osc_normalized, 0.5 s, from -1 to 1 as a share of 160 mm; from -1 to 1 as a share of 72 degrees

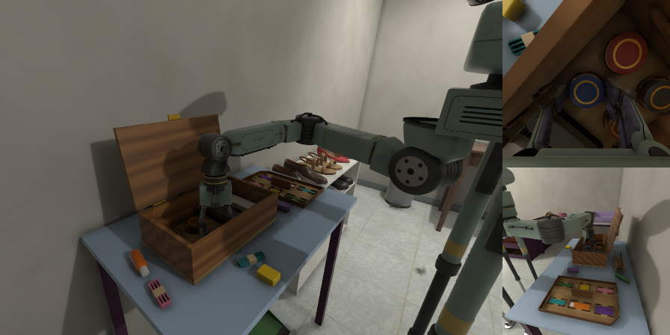R 638 269 40, -8 8 -99, 68 73 0, 62. Base. Camera 218 647 456, 58 -73 -36, -77 -63 3

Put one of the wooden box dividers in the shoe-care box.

[0.035, -0.059, 0.222, 0.001, 0.004, -0.014, -0.21, 0.000, 0.000, 0.000]
